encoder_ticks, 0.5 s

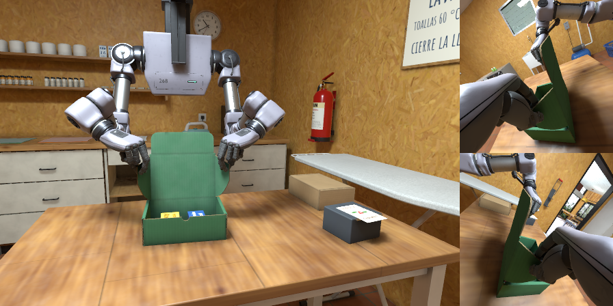R joints 19 4 103 53 -97 -42, 507 -132 184, -4 29 -96, 45 86 24, 0, tips 15 39 124, 21 52 125, 5 52 124, -12 42 56, -27 39 52. L joints 20 2 101 51 -98 -44, 512 121 185, -5 -28 -96, -41 88 -23, 0, tips 14 -39 124, 21 -53 124, 5 -50 125, -12 -42 56, -28 -40 51. Torso joints 539. Base. Camera 1350 -54 380, -96 22 -17, 22 98 2
2260,2093,3222,2649,949,1570,0,15,39,124,21,52,125,5,52,124,-12,42,56,-27,39,52,2280,2067,3201,2632,927,1544,0,14,-39,124,21,-53,124,5,-50,125,-12,-42,56,-28,-40,51,539,0,0,2048

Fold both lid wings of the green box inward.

2323,2063,3133,2697,861,1346,0,17,56,117,20,43,121,5,46,121,-12,42,56,-27,40,51,2339,2040,3111,2680,849,1334,0,17,-56,117,20,-45,122,5,-42,120,-12,-43,56,-27,-40,51,539,0,0,2048
